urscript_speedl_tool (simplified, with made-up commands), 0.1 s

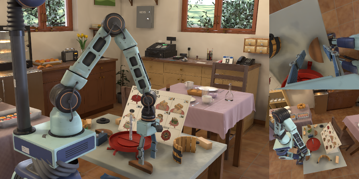R 65 613 1234, 0 100 -1, -66 -1 -75, 76. Base. Camera 674, 0 23 97, 100 -1 0

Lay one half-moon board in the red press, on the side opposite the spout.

speedl(in_tool([-0.005, 0.003, 0.042, 0.00, 0.00, 0.09]), a=5)
rq_move(114)
set_base([0.000, 0.000, 0.00])
